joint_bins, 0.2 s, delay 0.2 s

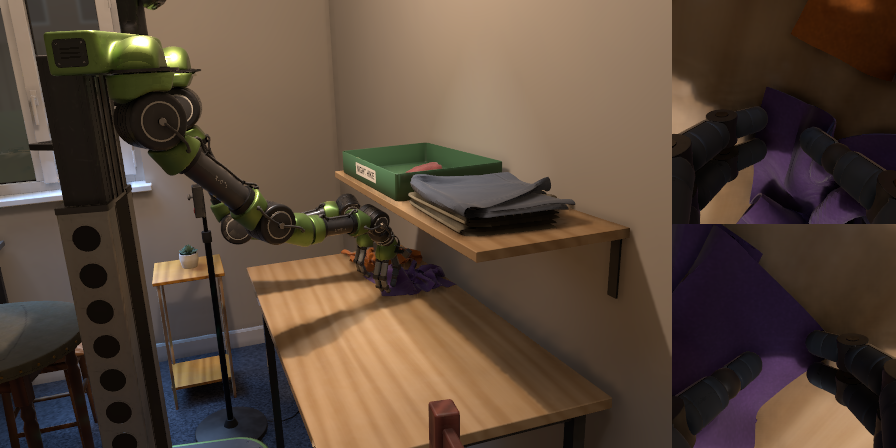R joints -31 38 47 13 -47 159, 646 136 25, 1 -1 -100, -69 -72 0, 28, tips 0 -23 145, 12 22 147, -12 22 146. L joints 3 14 86 -14 -61 -158, 617 271 26, 0 0 -100, 93 38 0, 21, tips 0 19 145, 12 -19 147, -12 -18 147. Torso joints 608. Base. Camera 322 -1433 670, 11 96 -27, 99 -13 -6

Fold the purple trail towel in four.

128 129 126 128 129 128 57 128 128 128 128 128 128 128 128 128 128 128 127 128 129 128 44 128 128 128 128 128 128 128 128 128 128 128 128 128
